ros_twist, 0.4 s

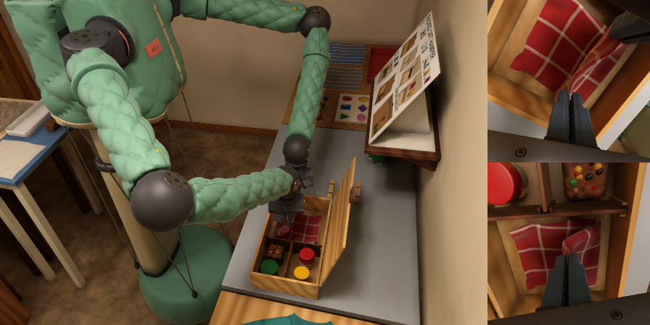R 605 -220 110, 0 11 -99, -99 -17 -2, 3. L 612 -126 116, -2 -10 -99, -94 -34 5, 3. Base. Camera 801 -1072 1129, -27 71 -65, 96 28 -10

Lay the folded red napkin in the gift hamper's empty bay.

right_twist: {linear: {x: 0.077, y: -0.003, z: -0.103}, angular: {x: -0.01, y: -0.01, z: -0.05}}
right_gripper: {position: 0.004}
left_twist: {linear: {x: 0.089, y: -0.003, z: -0.112}, angular: {x: 0.00, y: 0.00, z: -0.03}}
left_gripper: {position: 0.004}
cmd_vel: {linear: {x: 0.000, y: 0.000}, angular: {z: 0.000}}
